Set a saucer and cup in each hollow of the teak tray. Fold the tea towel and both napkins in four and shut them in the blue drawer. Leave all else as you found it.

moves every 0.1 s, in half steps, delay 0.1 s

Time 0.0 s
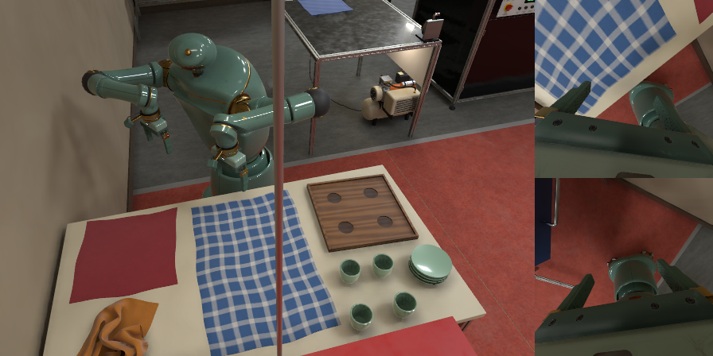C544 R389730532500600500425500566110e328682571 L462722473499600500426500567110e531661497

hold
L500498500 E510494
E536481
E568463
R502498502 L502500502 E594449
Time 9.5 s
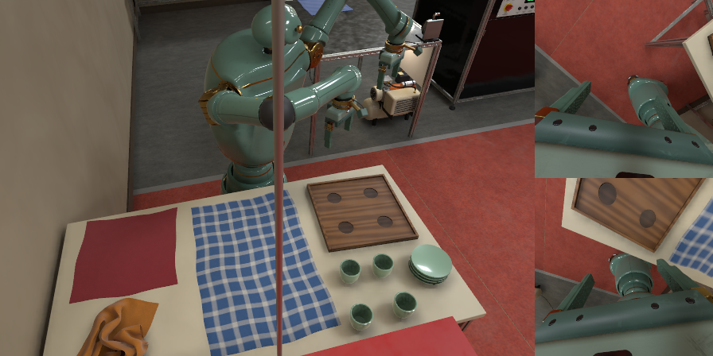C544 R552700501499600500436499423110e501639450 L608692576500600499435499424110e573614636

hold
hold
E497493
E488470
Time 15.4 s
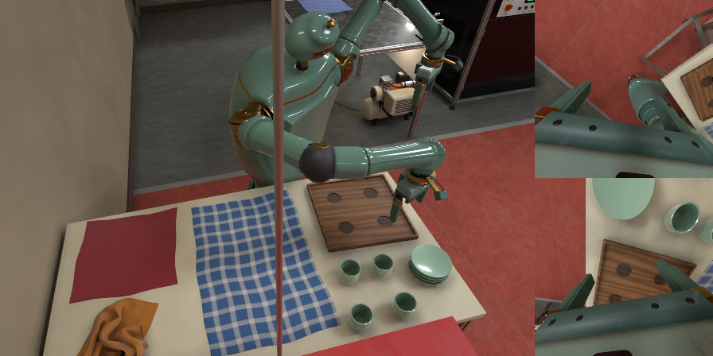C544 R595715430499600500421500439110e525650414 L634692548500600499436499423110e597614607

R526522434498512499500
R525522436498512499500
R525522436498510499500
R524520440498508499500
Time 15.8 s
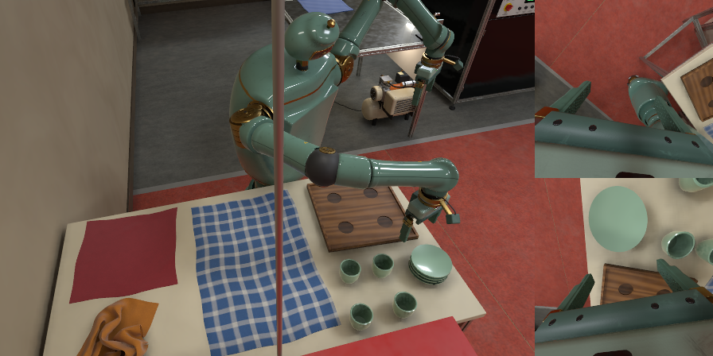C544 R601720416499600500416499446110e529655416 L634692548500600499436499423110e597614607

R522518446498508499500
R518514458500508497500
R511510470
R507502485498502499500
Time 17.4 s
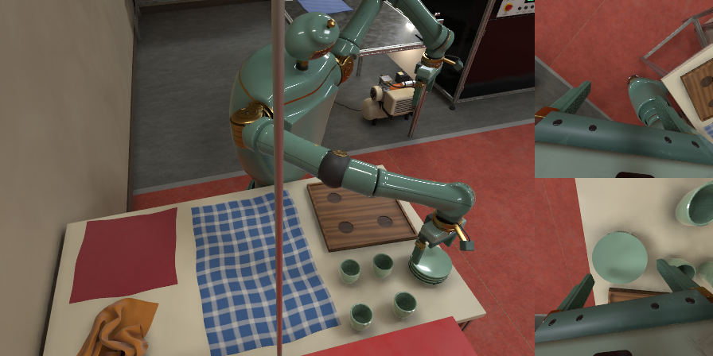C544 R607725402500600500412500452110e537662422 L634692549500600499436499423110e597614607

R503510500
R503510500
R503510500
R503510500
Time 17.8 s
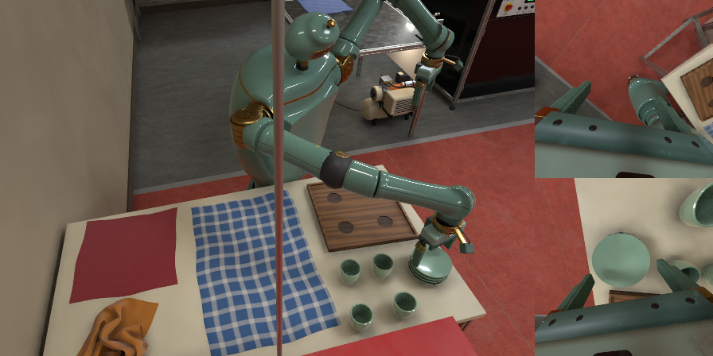C544 R607728402500600500413500452110e538664423 L634692549500600499436499423110e597614607

R503510500
R503508500
R504508498
R501508498
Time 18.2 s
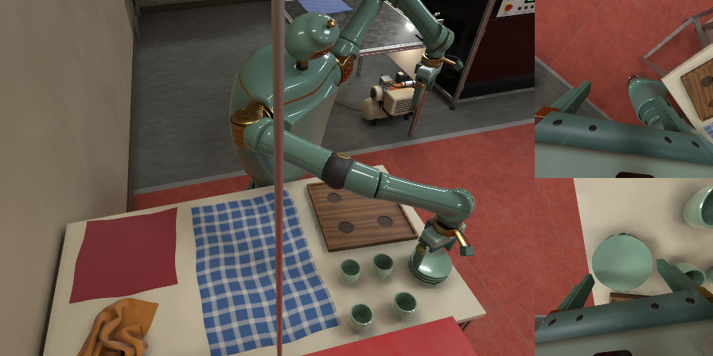C544 R608730402500600500412500452110e539666424 L634692548500600499436499423110e597614607

R500506500
hold
hold
hold
R498498503
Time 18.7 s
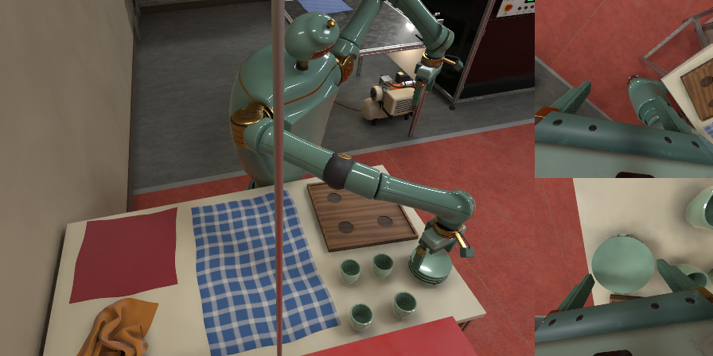C544 R608731402500600500412500452110e540667425 L634692549500600499436499423110e597614607

R495498506
R495498509
R494500511
R494500511
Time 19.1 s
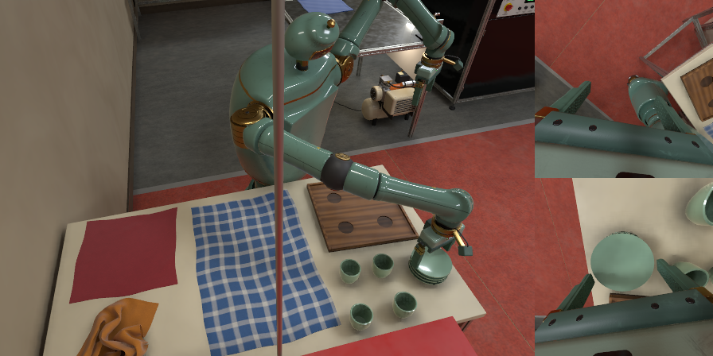C544 R608731403500600500412500452110e539666424 L634692548500600499436499423110e597614607

R494500511
R494500511
R493500512
R493500509
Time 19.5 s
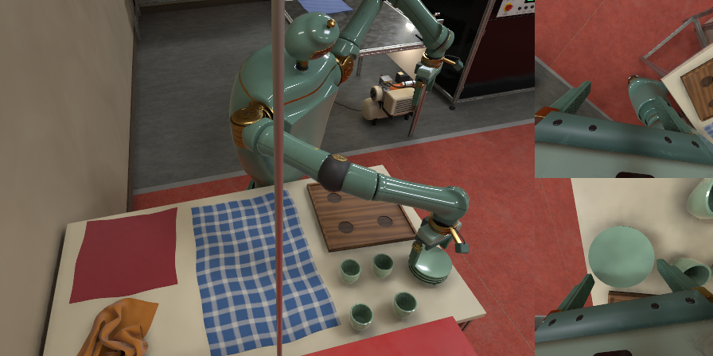C544 R607731405500600500413500452110e537665422 L634692548500600499436499423110e597614607

R494502508
R495506509
R497508508
R498510503
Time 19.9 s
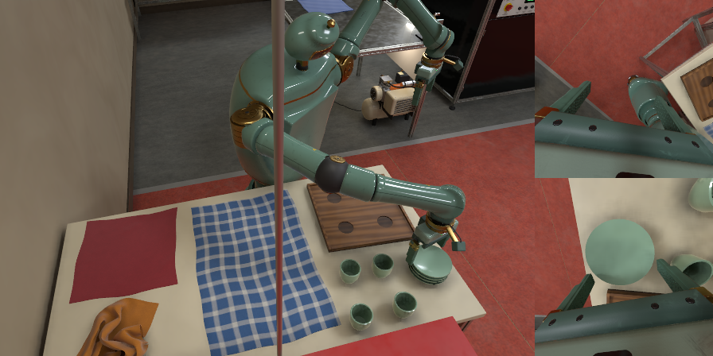C544 R606733408500600500413500452110e535665420 L634692549500600499436499423110e597614607

R498510499
R501508496
R503504492
R503502492
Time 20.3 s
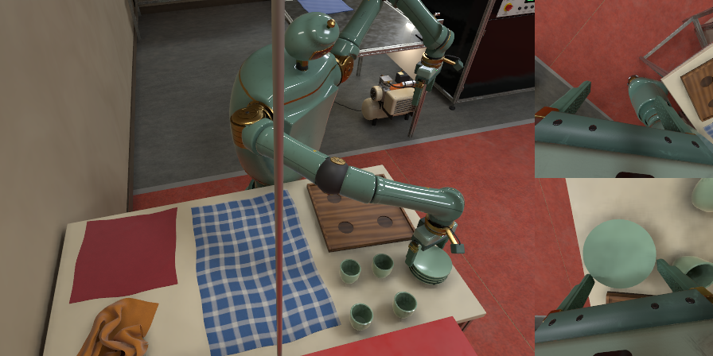C544 R606735407500600500412500452110e535666420 L634692548500600499436499423110e597614607

R502500494
R501498496
hold
hold
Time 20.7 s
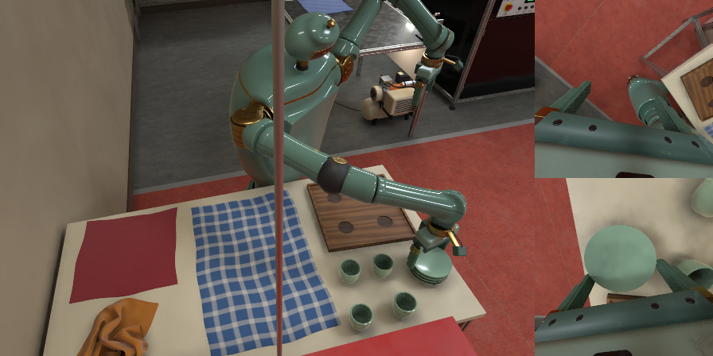C544 R606735406500600500412500452110e536667421 L634692548500600499436499423110e597614607

hold
R500500500500500500460
R500500500500500500460
R499500502500500500460
R499500502500500500490
R499498502500500500490
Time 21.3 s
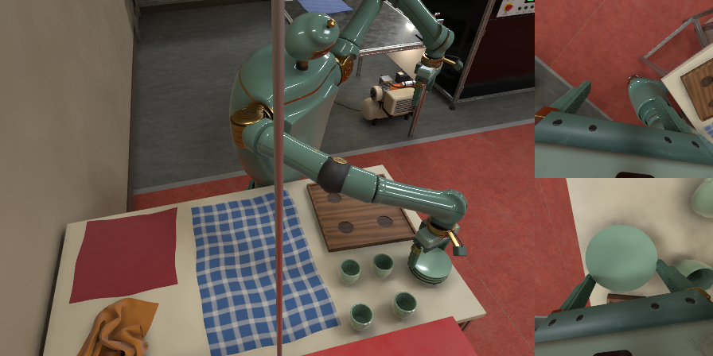C544 R607735406500600500412500452105e537667421 L634692549500600499436499423110e597614607

R499498502500500500490
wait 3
R500500500
hold
hold
R500494500
R500486500
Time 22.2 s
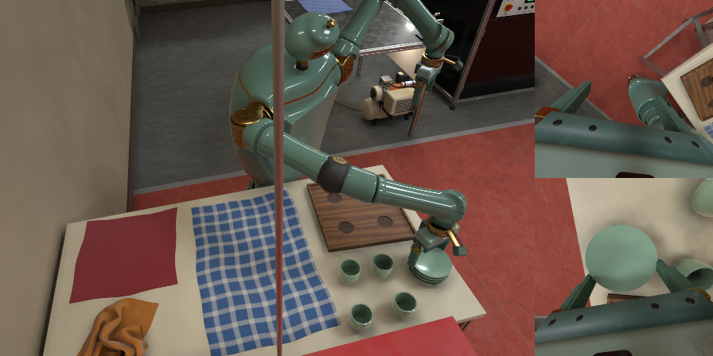C544 R607735406500600500412500452105e537667422 L634692549500600499436499423110e597614607

R499478502
R496476505
R493476509
R492478514
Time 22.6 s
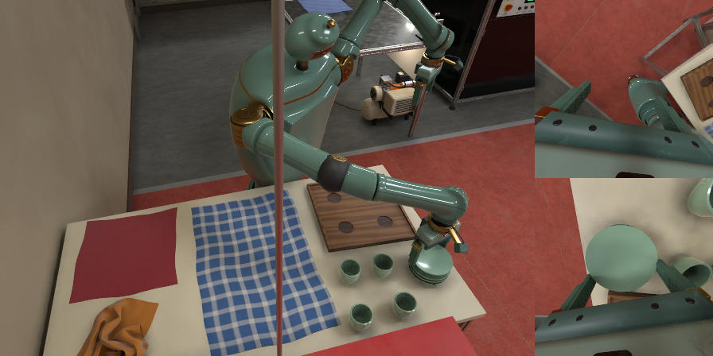C544 R606731406500600500413500452105e536665421 L634692549500600499436499423110e597614607

R493484512
R497488508
hold
R499496502
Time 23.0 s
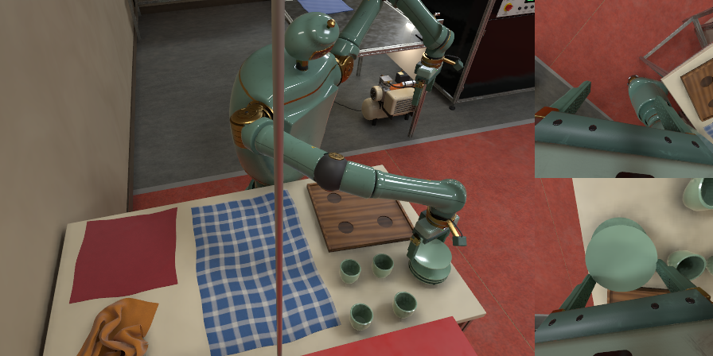C544 R605728408500600500412500452105e534662419 L634692549500600499436499423110e597614607

R499498502
hold
R498498503
R495498514500498500500
R491498528500494500500
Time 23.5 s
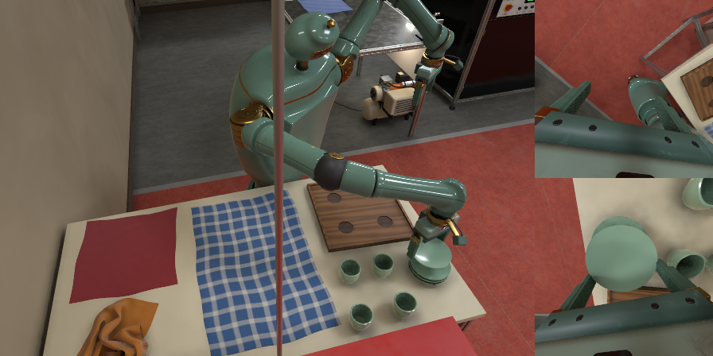C544 R605728409500600500412500452105e534662419 L634692548500600499436499423110e597614607

R487498546500490500500
R484496556500486500500
R483496561502484501500
R484498563502486501500
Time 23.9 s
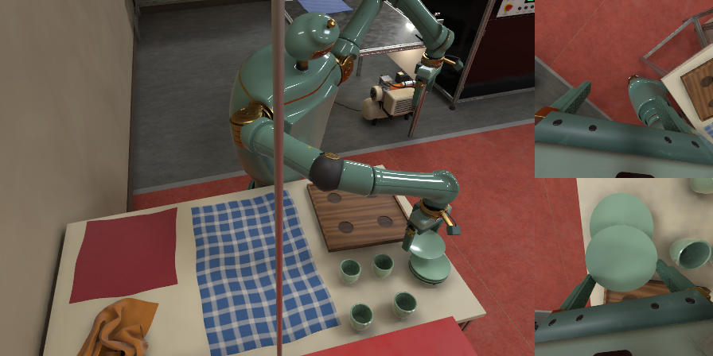C544 R603728417500600499416500446105e531660417 L634692548500600499436499423110e597614607

R484502563500486500500
R485502565500486500500
R486504563502488501500
R486506563502488501500
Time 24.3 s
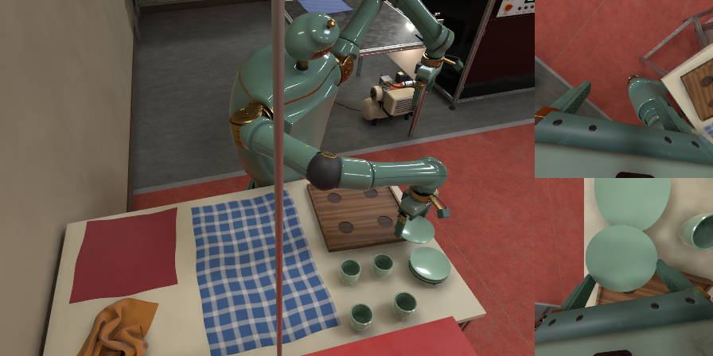C544 R599728431500600500422500437105e529658416 L634692548500600499436499423110e597614607

R488508561500488500500
R488508561500490500500
R488508561500490500500
R488508561500488500500
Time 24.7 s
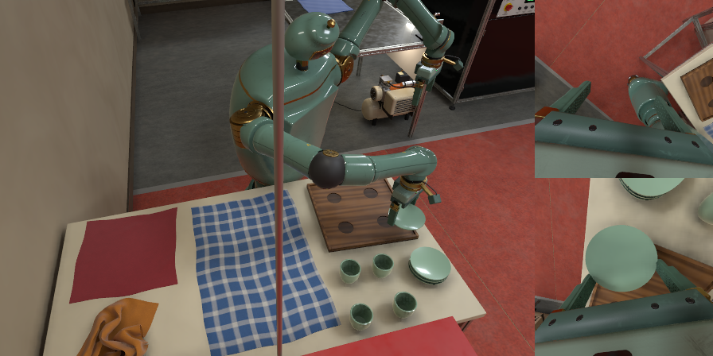C544 R596730444500600500428500431105e531658417 L634692548500600499436499423110e597614607

R488508564500488500500
R488508564502488501500
R488508561502488501500
R489508560500490500500
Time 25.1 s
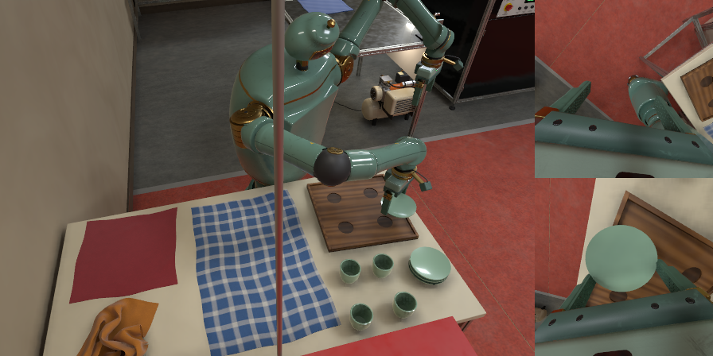C544 R594732456500600499433499425105e534658420 L634692548500600499436499423110e597614607

R489508557501490498500
R489506550501490498500
R491504541500492500500e513512513
R493504528500496500500e511508511
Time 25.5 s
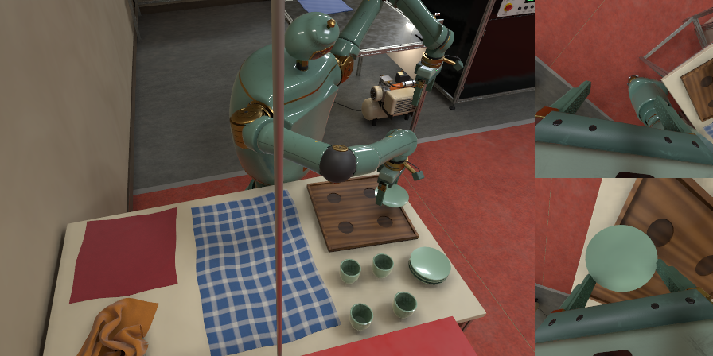C544 R592734468500600500440500420105e538659424 L634692549500600499436499423110e597614607

R496502515500498500500e505506504
Re502502501
hold
hold
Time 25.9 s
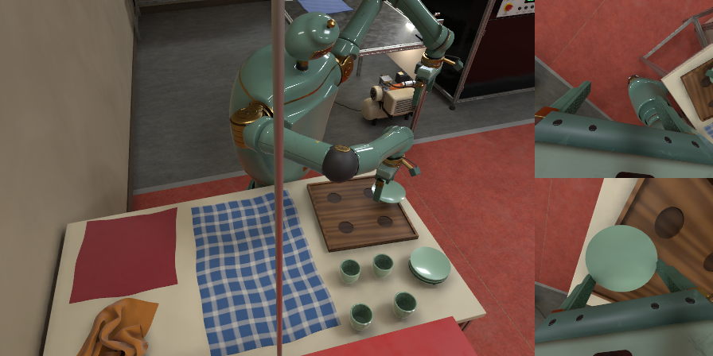C544 R590735473500600500442500418105e539661425 L634692549500600499436499423110e597614607

R492500507
R483500512
R475502519
R469502524
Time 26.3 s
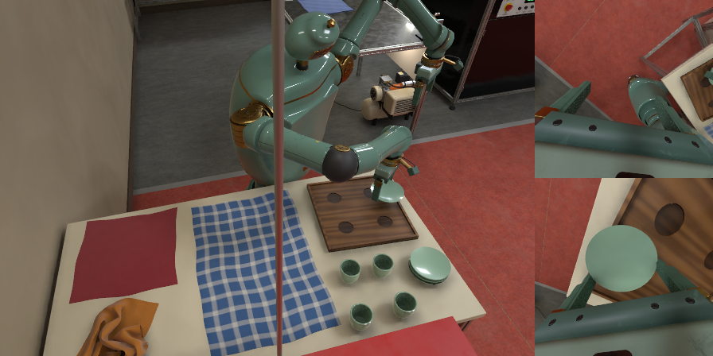C544 R589735474500600500442500418105e539661425 L634692549500600499436499423110e598614607

R465504526500498500500
R466504524
R471508521
R476512517
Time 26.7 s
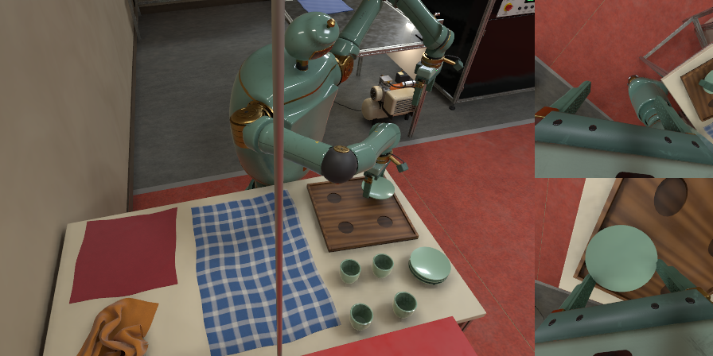C544 R582736479500600500443500418105e538661424 L634692549500600499436499423110e598614607

R484514511
R495514504
R499508502
hold
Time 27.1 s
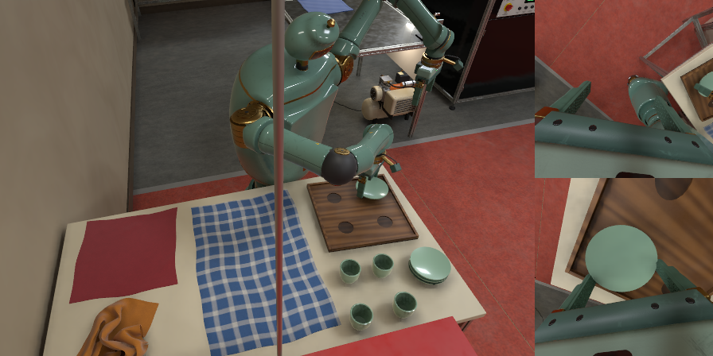C544 R579738481500600500443500418105e539663424 L634692549500600499436499423110e598614607

hold
hold
R498500499
R498502499
R498502499
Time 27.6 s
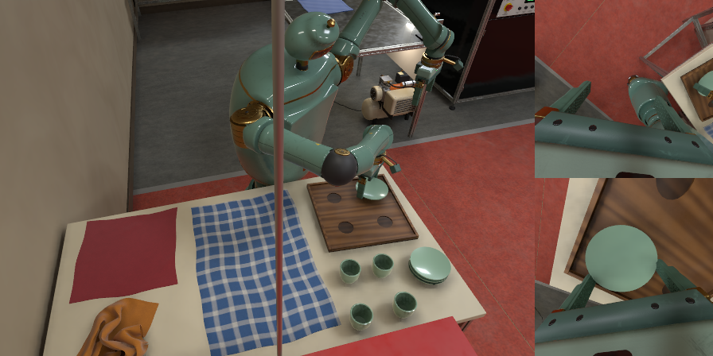C544 R579739481500600500443500418105e539663424 L634692549500600499436499423110e598614607

R500502500
R500504500
hold
R499502502
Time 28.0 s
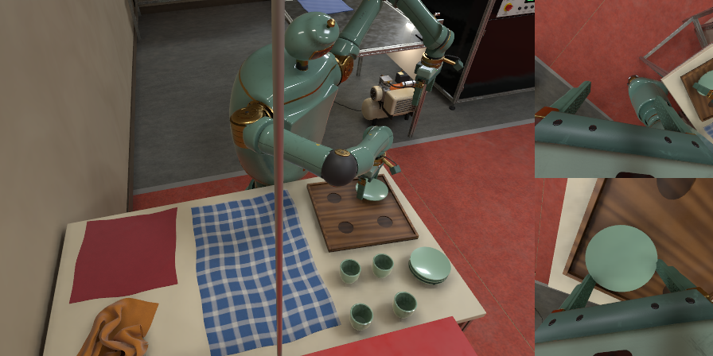C544 R579740481500600500443500418105e539663424 L634692549500600499436499423110e598614607

R499502502
R497504500
R498502499
R500502500
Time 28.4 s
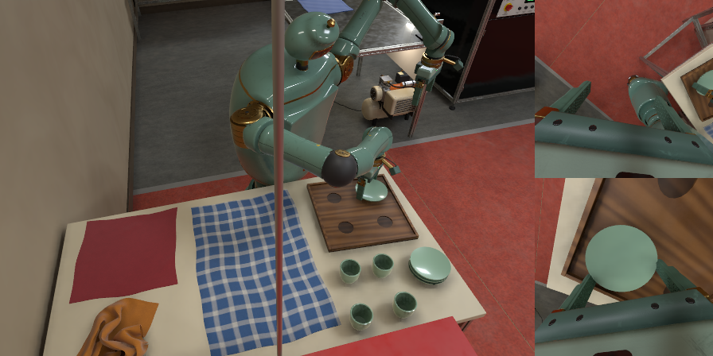C544 R578741481500600500443500418105e539664424 L634692549500600499436499423110e598614607

R500502500
R500504500
hold
R499502502
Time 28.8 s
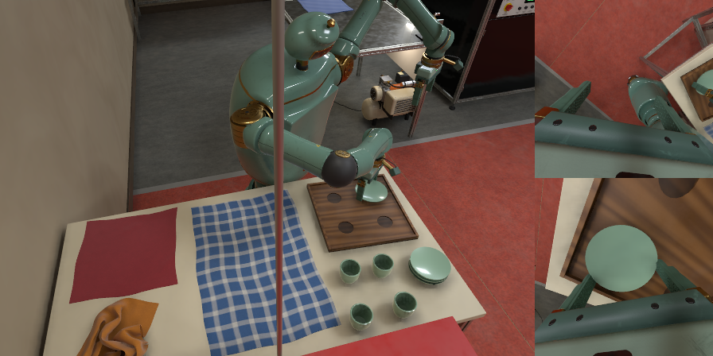C544 R579742481500600500443500418105e539665424 L634692549500600499436499423110e598614607

R500498500
hold
hold
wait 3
R499500502500502500500
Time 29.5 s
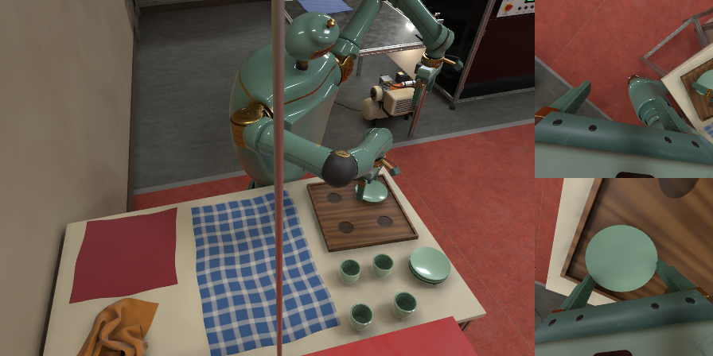C544 R579742481500600500443500418105e539665424 L634692549500600499436499423110e598614607

R499500502500502500510
hold
hold
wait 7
R497494500
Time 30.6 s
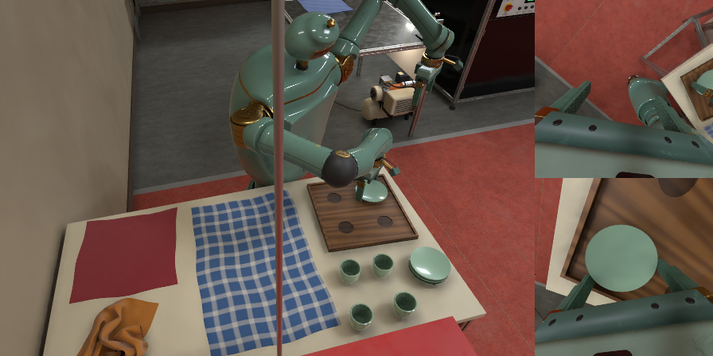C544 R579742481500600500442500419110e539665424 L634692549500600499436499423110e598614607

R496488502
R496476502
R498466499
R503458490
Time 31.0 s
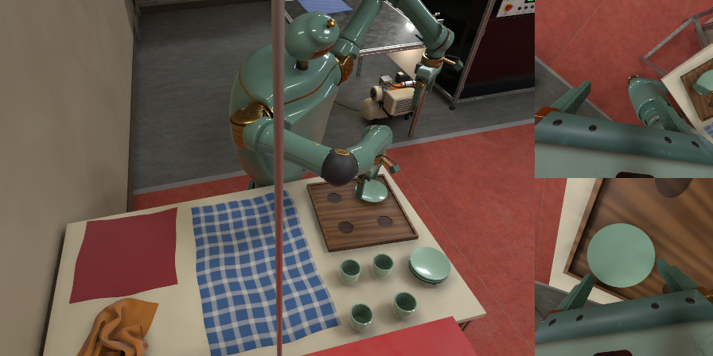C544 R578738481500600500442500419110e539663424 L634692549500600499436499423110e598614607

R511458476
R518468451500506500500
R524482430500514500500
R525490418500516500500
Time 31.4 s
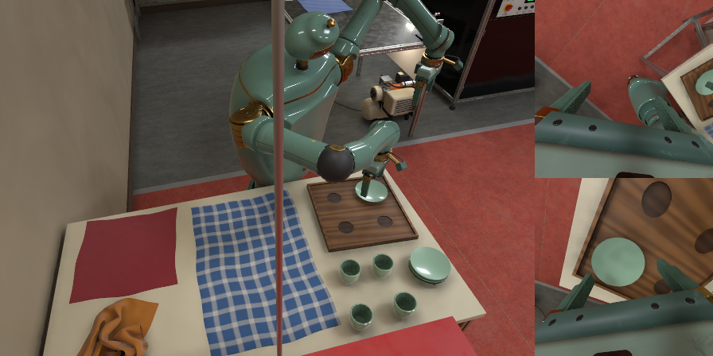C544 R581731476500600500441500419110e536658422 L634692549500600499436499423110e598614607

R524494417500514500500
R524494417500514500500
R525496416500516500500
R525496416498516499500
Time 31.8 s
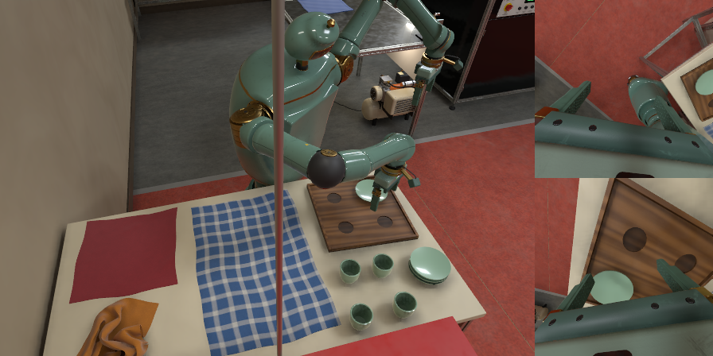C544 R586730458500600500432500427110e530657416 L634692549500600499436499423110e598614607

R524496417498514499500
R525494418498514499500
R525496418500516500500
R525498416500516500500
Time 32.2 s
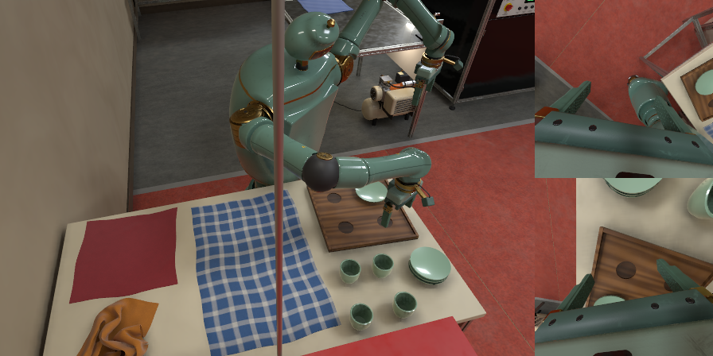C544 R592729440500600500424500435110e527657414 L634692549500600499436499423110e598614607

R524498417498514499500
R524502427498512499500
R524506437498512499500
R522510446498510499500
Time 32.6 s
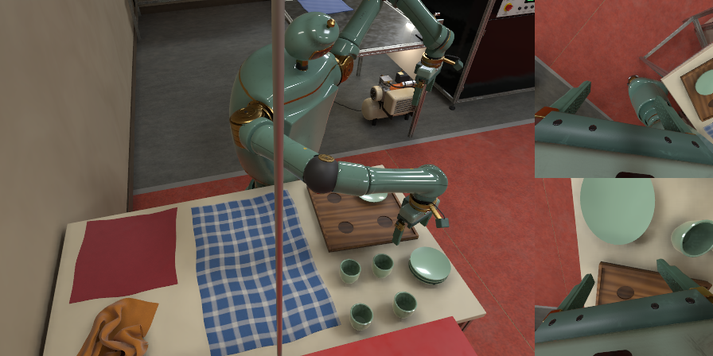C544 R599730421500600501417500444110e527659414 L634692548500600499436499423110e597614607

R522512452497508500500
R520514458497508500500
R518514464498506499500
R515510471498506499500
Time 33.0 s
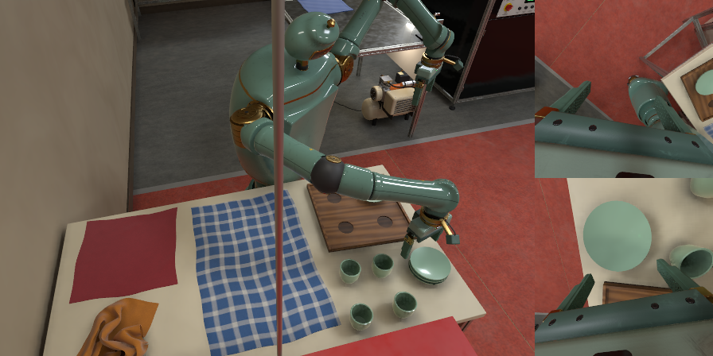C544 R603732412499600500414500449110e532663417 L634692548500600499436499423110e597614607

R510506480
R505502491500502500500
hold
hold
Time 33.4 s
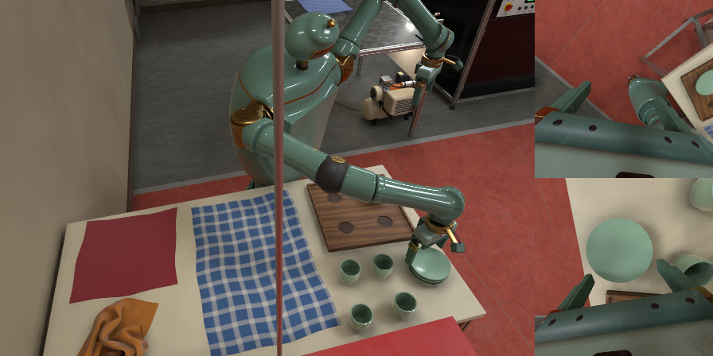C544 R605734407500600500412500452110e535665420 L634692549500600499436499423110e598614607

hold
E501502
E503516
E506536
E508550
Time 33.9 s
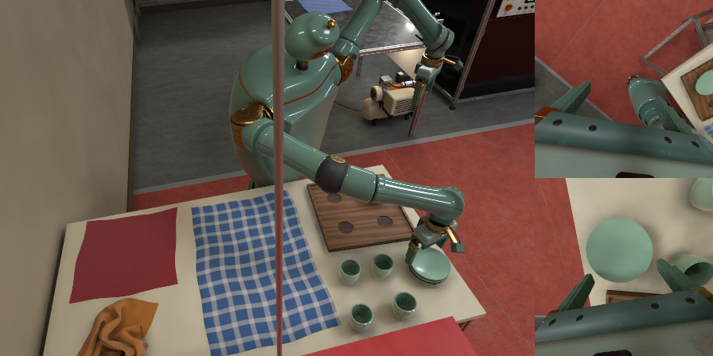C544 R605734408500600500412500452110e535665420 L634692549500600499436499423110e598614607

E507544
hold
hold
hold
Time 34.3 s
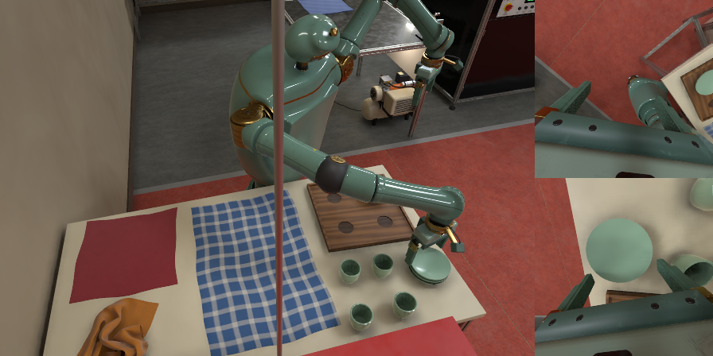C544 R605734408500600500412500452110e535665420 L634692549500600499436499423110e598614607

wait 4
R500502500
R502506501
R500508503
R499510502
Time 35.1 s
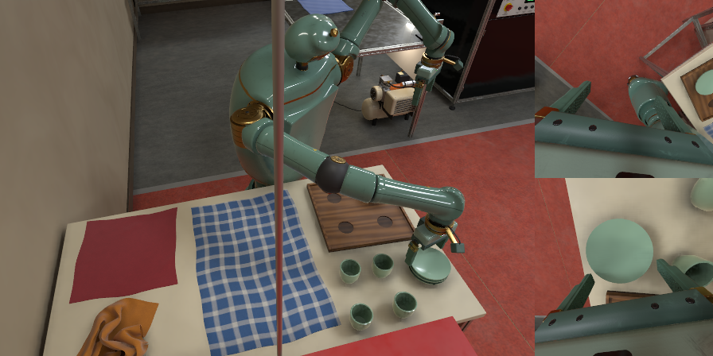C544 R606734407500600500412500452110e535666420 L634692549500600499436499423110e598614607

R500510500
R500510500
R500510500
R500508497
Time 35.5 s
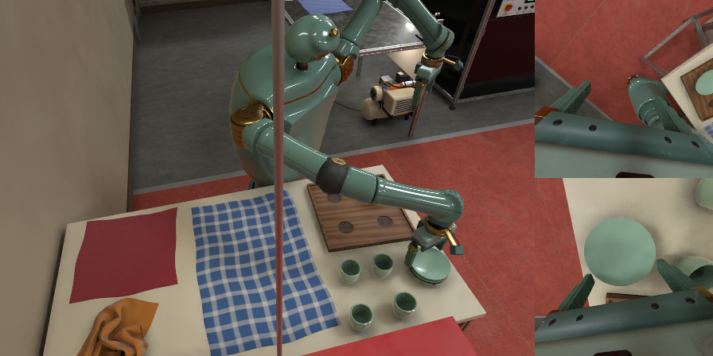C544 R606736408500600500412500452110e536667421 L634692548500600499436499423110e598614607

R502504494
R504502493
R502500494
R501500496
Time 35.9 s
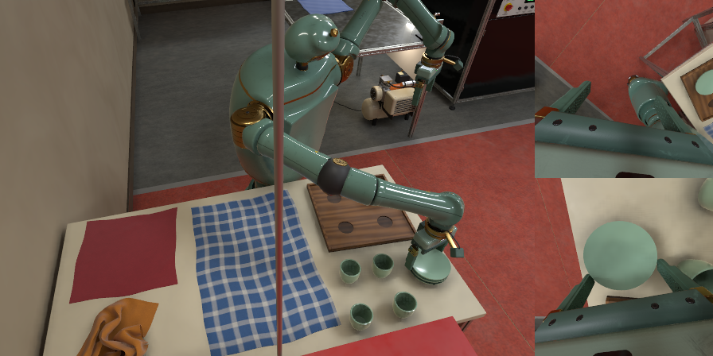C544 R606738407500600500412500452110e537669422 L634692549500600499436499423110e598614607

hold
hold
hold
R500498500498500499460
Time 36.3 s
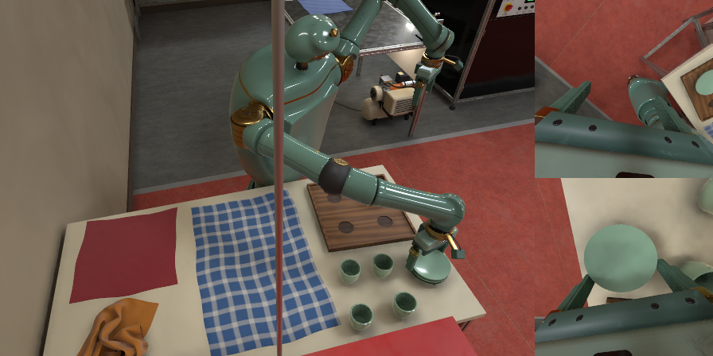C544 R607738406500600500412500452110e537669422 L634692548500600499436499423110e598614607

R500498500498500499460
R500498500500500500490
R499498502500500500490
R499498502500500500490
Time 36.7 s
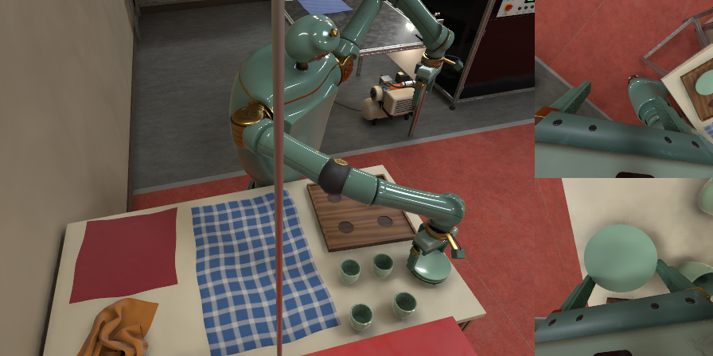C544 R607738406500600500412500452105e537669422 L634692548500600499436499423110e598614607

hold
hold
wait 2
R499492502
R499484502
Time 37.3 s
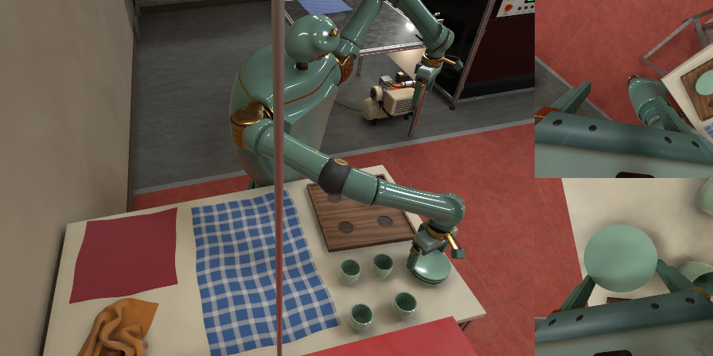C544 R607738406500600500412500452105e537669422 L634692548500600499436499423110e598614607

R499476502
R496474507
R489474522
R480478536
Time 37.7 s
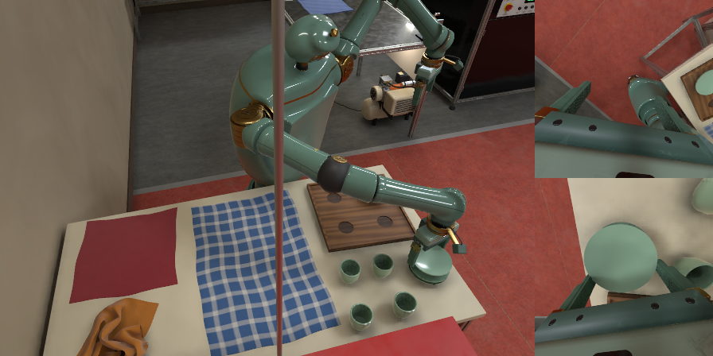C544 R606734407500600500412500452105e536666421 L634692548500600499436499423110e598614607

R474482546501496498500
R466490553503490500500
R459496555502486501500
R454500558502482501500
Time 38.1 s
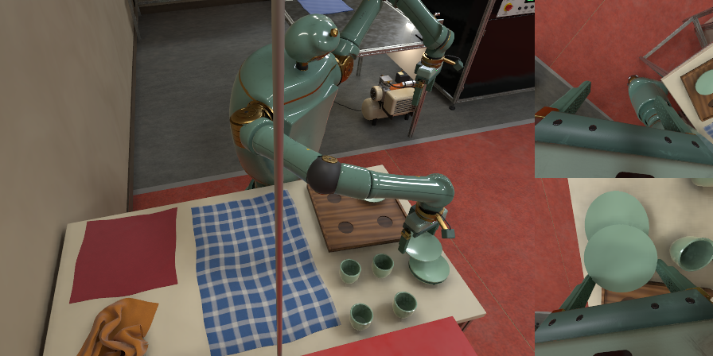C544 R601731416501600500414501449105e529661415 L634692549500600499436499423110e598614607

R454500558500482500500
R454500558500482500500
R454502558502484501500
R457502555502486501500
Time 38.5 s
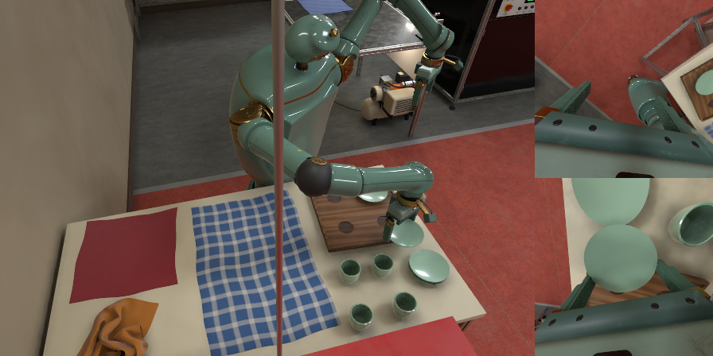C544 R592731428501600500421501438105e522658411 L634692548500600499436499423110e598614607

R458502553500488503500
R458502551500488503500
R458504551500488500500
R458504551500490500500e488506493
